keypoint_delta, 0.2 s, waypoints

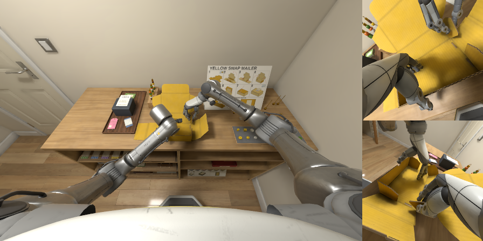R 62 601 491, 1 98 -17, -100 2 4, 9, tips 16 35 134, 25 59 136, 7 62 135, -11 58 132. L -80 631 394, 2 96 -29, 9 -29 -95, 100, tips 9 6 133, 25 -111 135, 6 -110 135, -11 -112 131. Base. Head 0 52. Camera 667, 0 79 61, 100 0 0

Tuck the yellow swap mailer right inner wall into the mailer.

R498501500493499501509499500t501506499i500494499m500495500r500496500 L499508500501495492502503499t501499500i500500500m502489500r500501500 B500500500
